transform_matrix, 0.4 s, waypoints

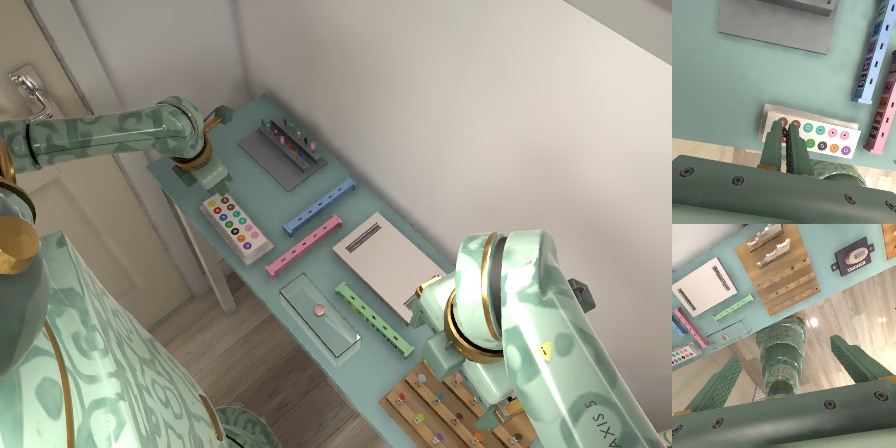R 398 -107 368, 0 0 -100, 0 -100 0, 110. L 305 422 80, 20 3 -98, 19 -98 1, 7. Base. Camera 211 -182 932, 25 43 -87, 88 -48 1
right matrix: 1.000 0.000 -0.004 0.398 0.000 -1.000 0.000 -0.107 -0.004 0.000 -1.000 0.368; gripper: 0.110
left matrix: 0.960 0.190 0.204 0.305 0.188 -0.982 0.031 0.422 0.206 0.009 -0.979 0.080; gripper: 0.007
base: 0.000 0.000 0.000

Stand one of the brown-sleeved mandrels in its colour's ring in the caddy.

left matrix: 0.960 0.190 0.205 0.304 0.187 -0.982 0.032 0.422 0.207 0.008 -0.978 0.061; gripper: 0.005
